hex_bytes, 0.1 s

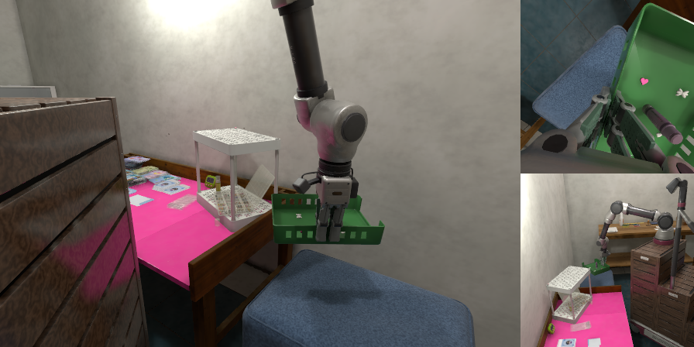R 153 306 552, 1 100 10, 2 -10 100, 3. Camera 477, 0 29 96, 100 -1 0

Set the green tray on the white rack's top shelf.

8618907008007F4866FF3
